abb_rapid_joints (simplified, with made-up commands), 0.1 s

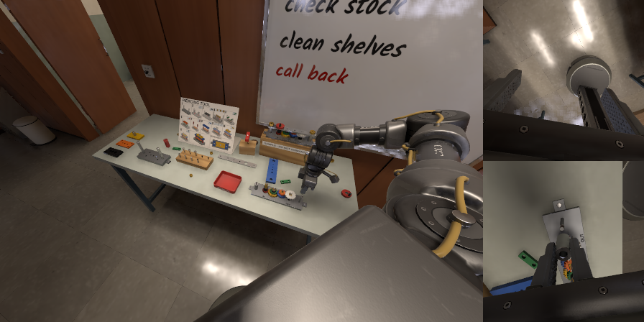R joints 79 75 -105 113 -67 -12 84, 362 -489 126, 0 0 -100, -66 75 0, 19. L joints -27 138 29 105 -70 38 136, 468 430 469, 0 0 -100, 0 -100 0, 110. Torso joints 900. Base. Head -28 46. Camera 122 -37 747, 61 -33 -72, -47 -88 0
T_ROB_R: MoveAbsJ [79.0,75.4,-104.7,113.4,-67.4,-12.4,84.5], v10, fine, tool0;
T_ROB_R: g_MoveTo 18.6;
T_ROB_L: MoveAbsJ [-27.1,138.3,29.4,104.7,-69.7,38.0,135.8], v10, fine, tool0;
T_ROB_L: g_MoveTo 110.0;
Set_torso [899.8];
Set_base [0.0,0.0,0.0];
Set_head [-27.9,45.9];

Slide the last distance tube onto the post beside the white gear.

T_ROB_R: MoveAbsJ [76.9,75.8,-105.3,112.2,-64.7,-13.3,82.5], v150, fine, tool0;
T_ROB_R: g_MoveTo 9.4;
T_ROB_L: MoveAbsJ [-27.2,138.4,29.4,104.6,-69.7,38.0,135.7], v10, fine, tool0;
Set_base [-0.2,0.0,0.0];
